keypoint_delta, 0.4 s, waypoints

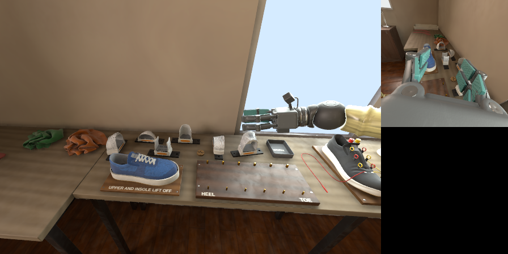R 203 289 493, -91 25 32, 37 20 91, 72. Camera 564, 0 55 84, 100 0 0

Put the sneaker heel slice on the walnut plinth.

R400534626525566464506549473
